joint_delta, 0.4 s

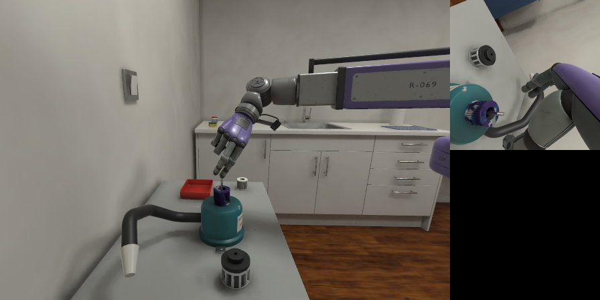R joints 7 88 66 45 -74 -121, 667 56 194, 49 5 -87, -10 99 0, 70, tips 15 5 122, 23 90 122, 7 90 123, -9 31 79, -18 32 70. Torso joints 699. Base. Camera 549 565 361, 21 -95 -23, -98 -22 1

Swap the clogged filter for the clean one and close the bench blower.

R504491500499514497499t500500500i500500500r500500499l500500501 B500500500
